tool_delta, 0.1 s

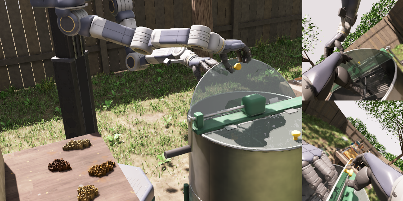R 293 402 1221, 39 90 20, 70 -43 57, 46, tips 15 16 124, 21 77 125, 3 78 125, -13 75 122, -28 76 110. L 198 479 1249, 32 68 -66, -30 73 62, 96, tips 15 12 123, 21 -106 124, 4 -106 125, -13 -107 122, -28 -104 102. Camera 1488, -2 40 92, 100 6 0

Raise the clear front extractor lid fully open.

R496499469501499498501t500499500i499500500m500500500r500503500l500504500 L500500500
